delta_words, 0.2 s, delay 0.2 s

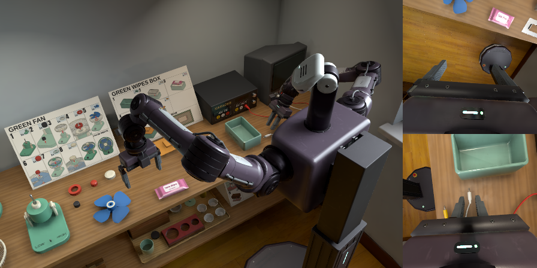R 276 1187 1348, -44 87 -22, -46 0 89, 25. L -242 900 799, 0 100 0, 78 0 62, 110. Base. Camera 1254, -4 67 74, 100 5 0

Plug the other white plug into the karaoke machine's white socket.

R left 3 down 8 near 2 tipaway 0 L right 0 B500500500
